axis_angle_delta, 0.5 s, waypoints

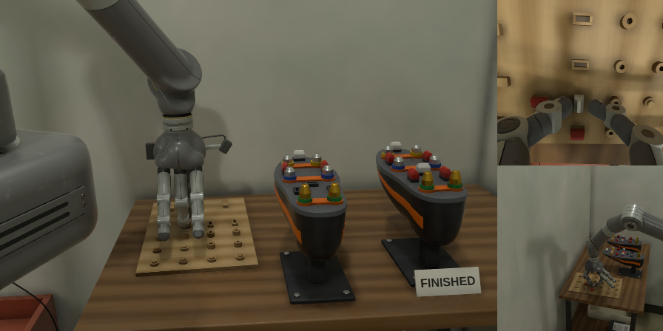R 626 134 37, -3 -2 -100, -87 -49 4, 18, tips 0 -22 176, 30 125 157, 0 20 178, -30 125 157. Base. Camera -159 -379 427, 86 40 -30, 41 -91 -3

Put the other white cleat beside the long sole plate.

position: 0.0 -0.1 -0.3; rotation: 0.41 -0.56 0.72 0.2; gripper: 0.7; thumb: 0.0 0.6 0.0; index: 0.0 -0.1 0.0; middle: 0.0 -0.5 0.0; ring: 0.0 0.0 0.0
base: 0.0 0.0 0.0
